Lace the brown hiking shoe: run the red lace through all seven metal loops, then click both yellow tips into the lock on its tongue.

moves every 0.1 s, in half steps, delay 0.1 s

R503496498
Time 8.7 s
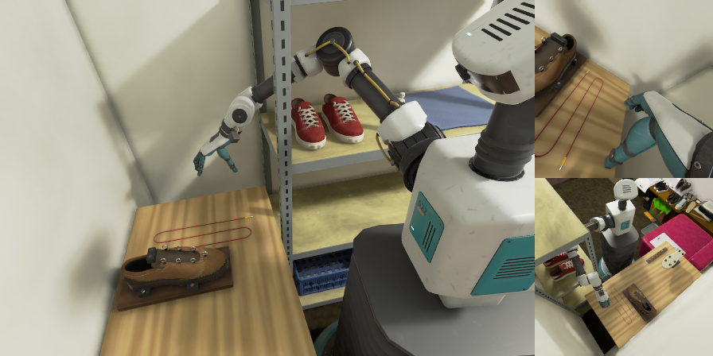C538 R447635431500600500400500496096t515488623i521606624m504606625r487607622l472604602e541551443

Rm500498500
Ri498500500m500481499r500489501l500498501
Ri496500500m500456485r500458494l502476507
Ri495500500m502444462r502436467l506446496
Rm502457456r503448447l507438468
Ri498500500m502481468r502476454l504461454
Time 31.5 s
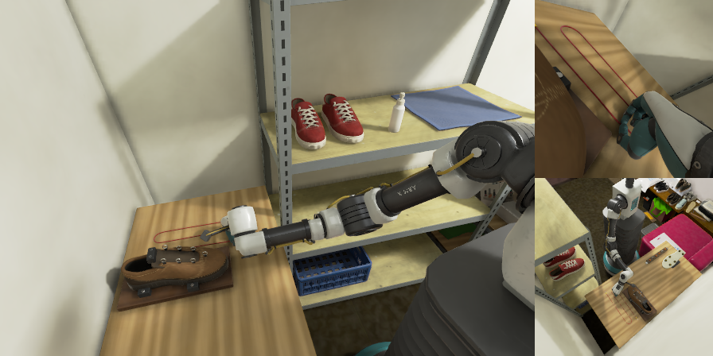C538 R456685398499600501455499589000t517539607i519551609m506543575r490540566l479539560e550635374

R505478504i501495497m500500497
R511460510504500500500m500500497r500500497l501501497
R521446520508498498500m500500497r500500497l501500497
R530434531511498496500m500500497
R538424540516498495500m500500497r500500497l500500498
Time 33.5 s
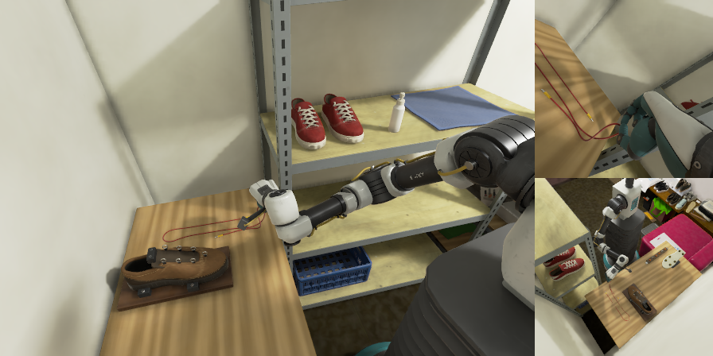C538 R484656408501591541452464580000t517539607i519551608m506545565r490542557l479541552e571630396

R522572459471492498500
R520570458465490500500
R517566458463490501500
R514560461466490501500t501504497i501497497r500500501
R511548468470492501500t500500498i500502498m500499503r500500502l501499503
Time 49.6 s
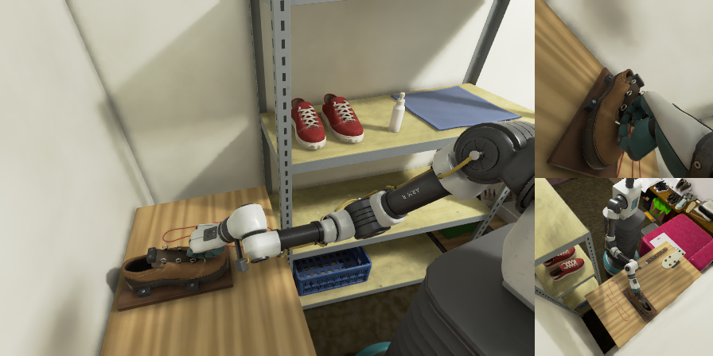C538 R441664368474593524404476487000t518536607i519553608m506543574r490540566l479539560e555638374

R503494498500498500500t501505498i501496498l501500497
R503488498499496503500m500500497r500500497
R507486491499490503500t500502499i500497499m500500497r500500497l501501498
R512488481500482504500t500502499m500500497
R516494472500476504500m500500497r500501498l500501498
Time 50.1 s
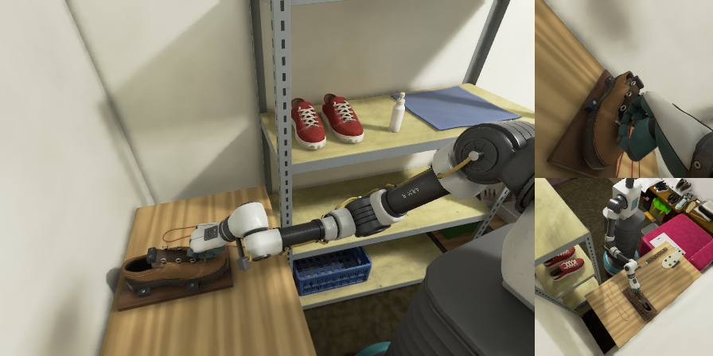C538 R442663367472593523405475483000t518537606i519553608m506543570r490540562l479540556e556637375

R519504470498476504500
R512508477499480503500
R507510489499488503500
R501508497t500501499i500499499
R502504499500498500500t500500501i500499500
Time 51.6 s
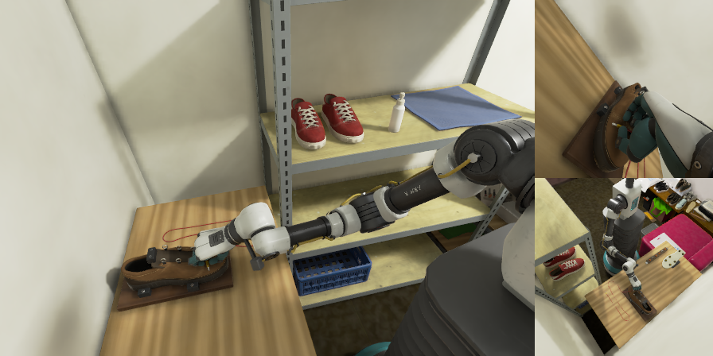C538 R444664362466592517409473468003t518534606i518561608m507543573r490541564l478540558e559637379

R498474517l500499501
R499480514
R501488509
hold
hold
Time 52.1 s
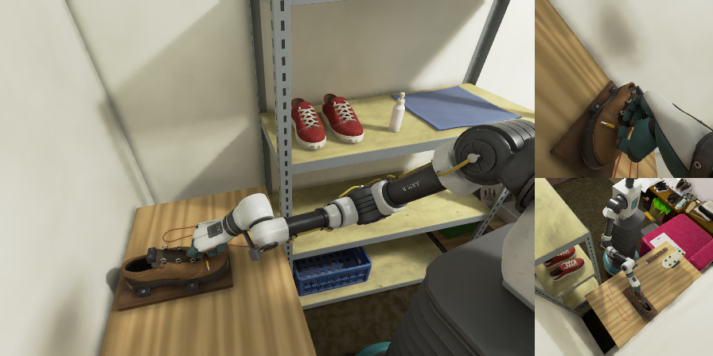C538 R443659365466592518409473468003t518534606i518561608m507543574r490541566l478539559e558635383

hold
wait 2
R506494510499510498500t500498500i500501499
R512494525495522496500
R523490547493540492500i500501500
R532490567490556492500
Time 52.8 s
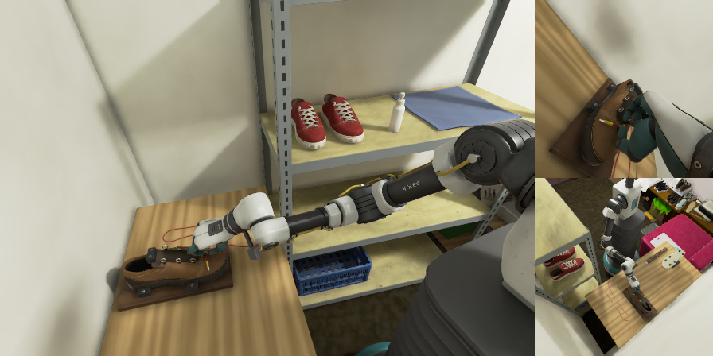C538 R444659368468593518407474474005t518533606i518561607m507543574r490541566l478539559e559634384

R539492582489570490500
R542500587488574491500
R541508590486576492500
R540518588485576495500
R541526590485578495500
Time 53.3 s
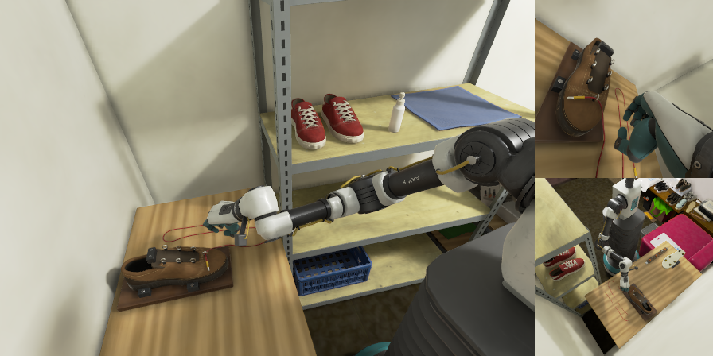C538 R454660387487597521406481530005t518532606i518562608m507543574r490541566l478539559e560631390

R543530589484578496500
R544538590483578498500
R543546589485576502500
R542554584486572504500
R537554575488566503500
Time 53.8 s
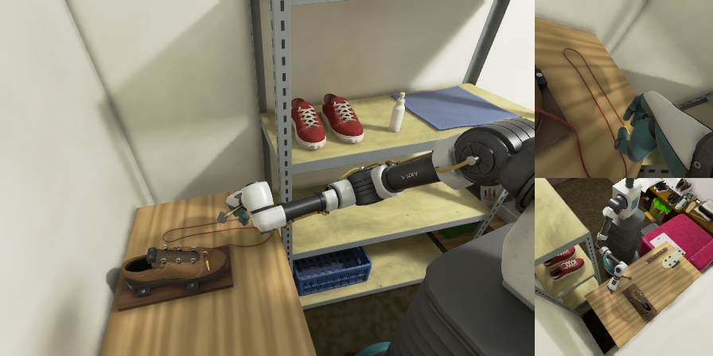C538 R464669409499599511444491582005t518532606i518562608m507543574r490541566l478539559e560627394

R529542557490552503500
R519526536495534503500
R512510516497518502500
hold
hold
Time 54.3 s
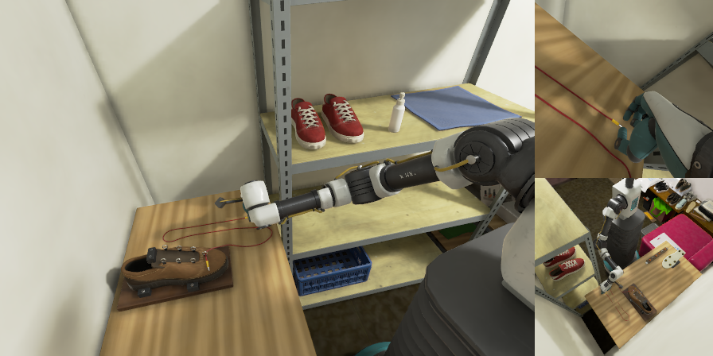C538 R471678421499600503480497598005t518532606i518562608m507543574r490541566l478539559e558626394

hold
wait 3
R499498498
hold
hold
hold
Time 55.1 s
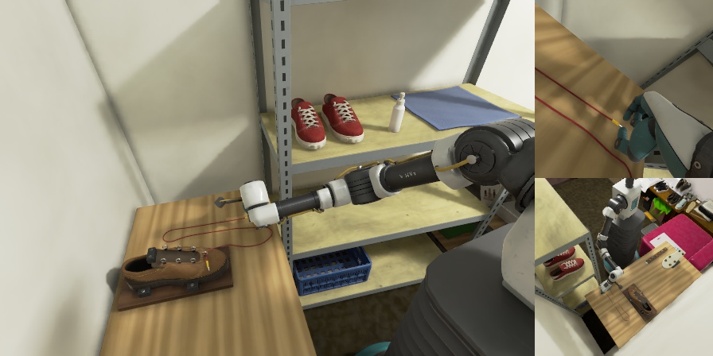C538 R470679421499600503480497598005t518532606i518562608m507543574r490541566l478539559e558626394

R496502500
R492510502
R485520502
R481526504t500505500i501495500
R485522502
R494516501i500495500
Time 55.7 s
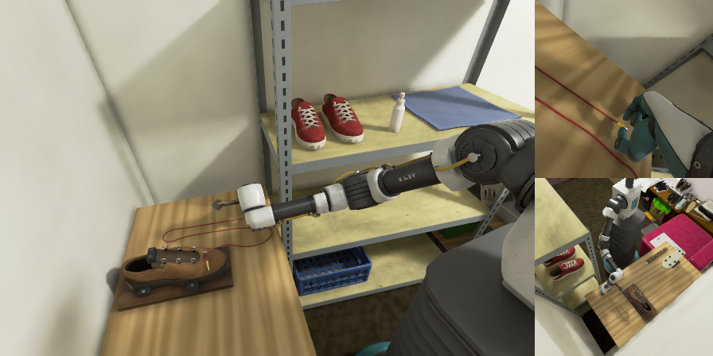C538 R468683422499600503480497598004t518533606i518561608m507543574r490541566l478539559e554628389

R500506500i500495500
R502502499i500495500
Rt500501500i501495500
Rt500499499i500499499l501500500
Rt501501498i501498498m500500497r500500498l501500498
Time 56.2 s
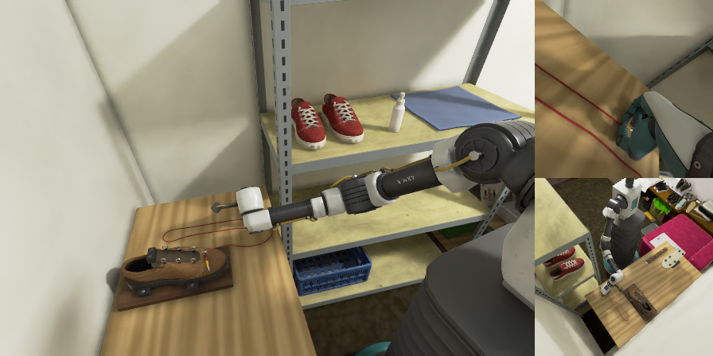C538 R466685423499600503480497598000t517537606i519554608m507543574r490541566l478539559e553629387

Rr500500497
R502498499t500503499i500497499m500500497l501500497
R502496499m500500497r500500497
R502492499m500500497r500500497l500500498
R505486497m500500497l500500498
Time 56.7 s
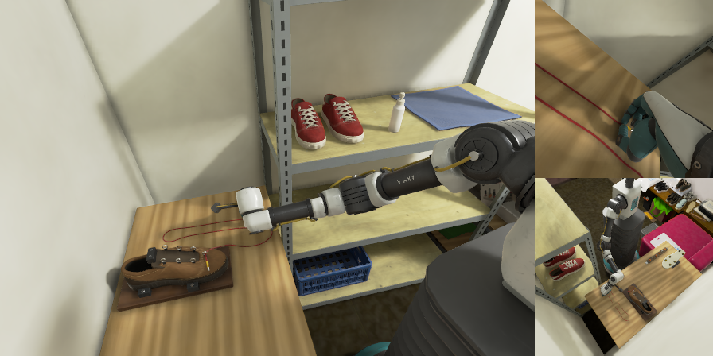C538 R466685422499600503480497598000t518537605i519553607m507543571r490540563l479539556e553629387

R507476491502500499500i501496498m500500497r500500497l500500498
R516462479t501503499m500500497l500501498
R525448460503500501500
R536442439505502501500m500501498r499501498l500501499
R542444422505504501500
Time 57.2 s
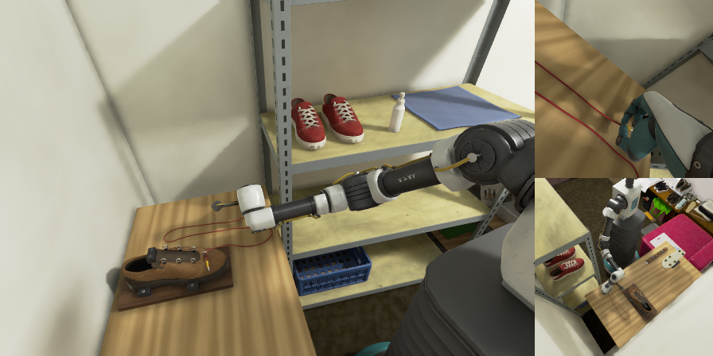C538 R469679419499600504480496598000t518537606i519553608m507543566r491540559l479540553e556628391

R542458406503506501500
R538476394500510500500
R530496389499512498500r500501499l500501499
R521510393499514498500
R511524403497514499500
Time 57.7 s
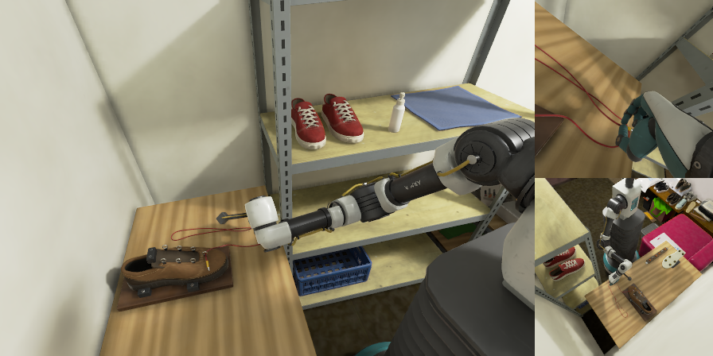C538 R478671397499600507486493599000t518537606i519553608m507544565r490541558l478541553e561636383

R500536417495514499500
R492540435495512499500
R487538454497508499500
R487532473498504501500t500502499i500498499
R488524488t500500499i500499500
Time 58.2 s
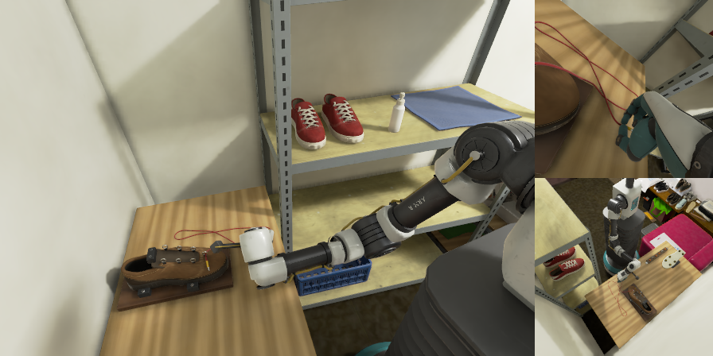C538 R478680378500600504497496600000t518537606i519553608m507544565r490542557l478542552e558643362

R491514496t500498500i500502500
R496506500500500500500t500495502i500505500
Rt500493502i499509500m500500502r500500502l500500501
R502496499t500497500m500499505l500498504
R502486499m500500506r500499506l500499503
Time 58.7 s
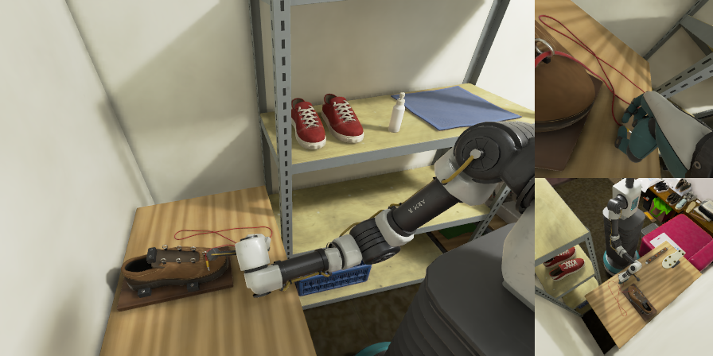C538 R475684377500600503497497600003t518533607i519557608m507544565r490542557l478542552e556643359

R502474499m499500506r500500504l501498505
R502468499m499500505r500500504l501499504
R502470499r500500502
R502478499r500500502
R502486499l500500501
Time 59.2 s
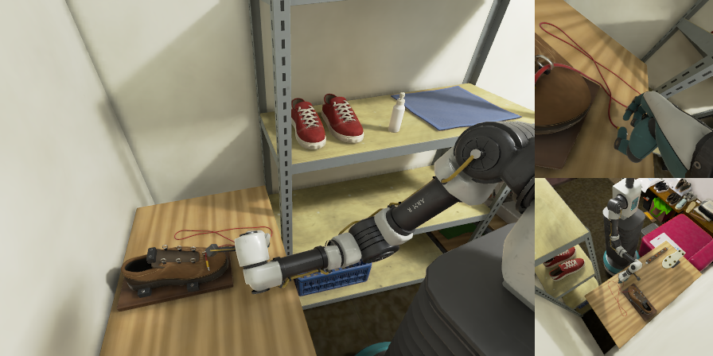C538 R475679377500600503497497600006t518532606i518562608m506544573r490541564l479539558e556642360

Rr500499501
Rr500499501
hold
Rr500500501
R502496499502492499500
R502496496504480500500
R504496495506462499500
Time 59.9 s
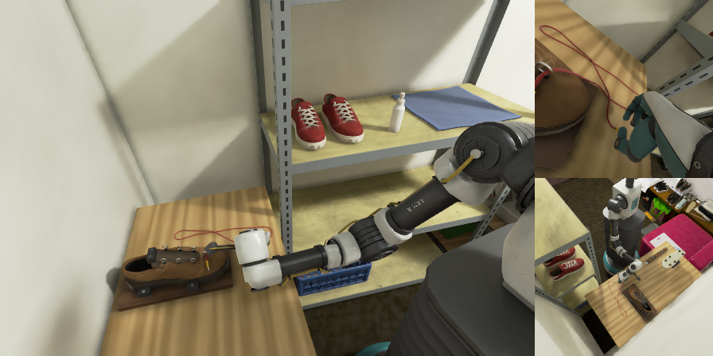C538 R475678377500600503496497600006t518532606i518562608m506543574r490540566l478539559e556642360

R506496494508448498500
R506494494512436497500
R505494493512432497500
R505494493512430497500
R505494493512430497500
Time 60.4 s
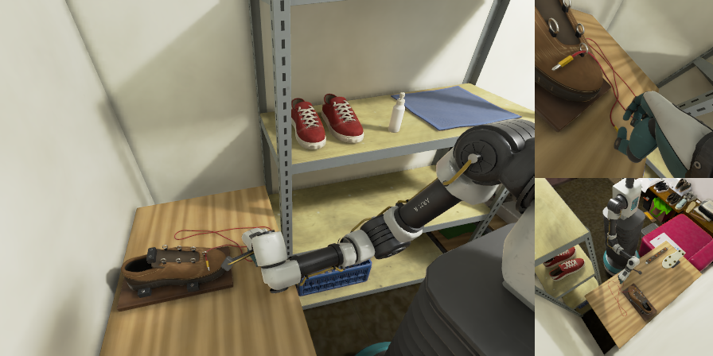C538 R476677376499599511454490588006t518532606i518562608m506544574r490541566l478539559e566645365

R505494493512428497500
R507494491511430496500
R505494493511428496500
R504496491510430494500
R500496493507430491500
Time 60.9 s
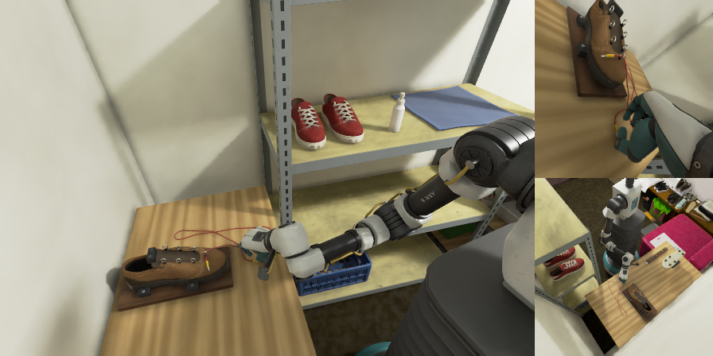C538 R477677375493598519412485545006t518532606i518562608m506544574r490541566l478539559e578643379

R497498495504430486500
R494500497501432481500
R492502498497434476500
R492500498496434474500
R492500498498432473500
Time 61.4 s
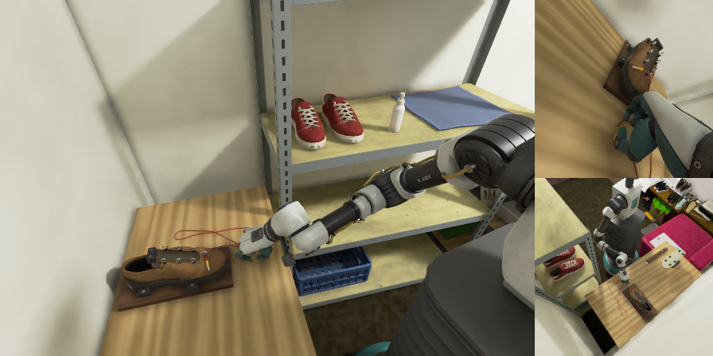C538 R476677374495598518401497488006t518532606i518562608m506544574r490541566l478539559e577630398

R494500497499432475500
R494502497497432476500
R494502497496432477500
R495500499493432481500
R497498499488430488500
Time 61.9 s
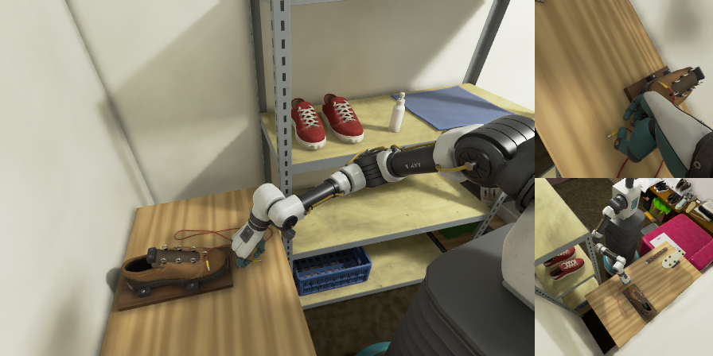C538 R474678374506598517424516436006t518532606i518562608m506544574r490541566l478539559e565619405

R499496503484432496500
R500496504479432500500
R501496506479432503500
R503498505479434503500
R503496505481440504500
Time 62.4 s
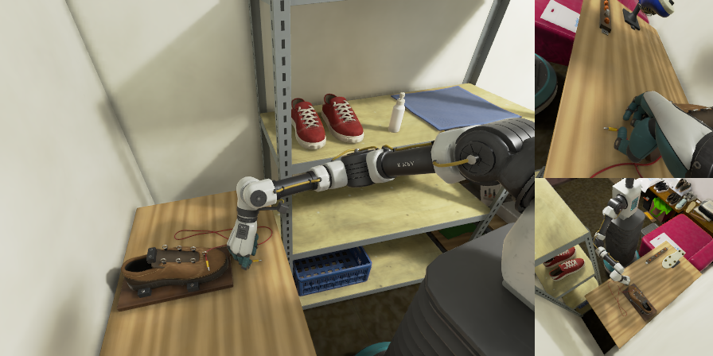C538 R474679374503600507472507404006t518532606i518562608m506544574r490541566l478539559e555617401

R501496502487456501500
R503496501494472501500
R502496499496486500500
hold
R502496499500500500500
